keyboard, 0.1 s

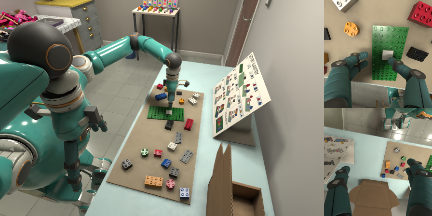R -157 336 223, 0 100 0, 3 0 100, 126, tips 0 -75 146, 12 74 147, -12 74 147. L 56 586 697, 0 100 0, -9 0 -100, 44, tips 0 32 145, 12 -30 147, -12 -30 147. Base. Camera 1454, 1 67 74, 100 -2 0

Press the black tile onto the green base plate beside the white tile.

L> d7 r1 w20
